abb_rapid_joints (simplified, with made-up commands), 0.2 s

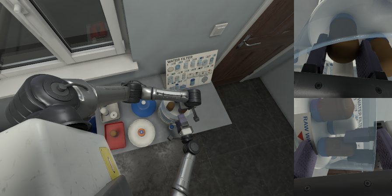R joints 12 3 -36 64 104 -42 -16, 444 86 1033, 27 95 -17, 5 17 98, 94. L joints 30 15 -44 73 30 -87 102, 520 137 1031, 0 0 -100, -92 39 0, 46. Torso joints 696. Base. Head 60 69. Camera 188 49 1820, 18 31 -93, 87 -50 0
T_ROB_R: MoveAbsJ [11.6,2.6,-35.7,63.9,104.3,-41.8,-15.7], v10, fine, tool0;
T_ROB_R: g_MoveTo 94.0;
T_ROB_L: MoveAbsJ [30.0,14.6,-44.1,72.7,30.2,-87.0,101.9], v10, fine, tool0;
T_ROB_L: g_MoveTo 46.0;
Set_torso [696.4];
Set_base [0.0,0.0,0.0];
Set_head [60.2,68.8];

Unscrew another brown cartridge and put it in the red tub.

T_ROB_R: MoveAbsJ [11.5,3.0,-36.0,63.9,103.6,-41.2,-15.3], v30, fine, tool0;
T_ROB_L: MoveAbsJ [26.7,10.7,-35.9,72.8,23.7,-89.6,127.3], v200, fine, tool0;
T_ROB_L: g_MoveTo 35.3;
Set_head [60.1,68.8];
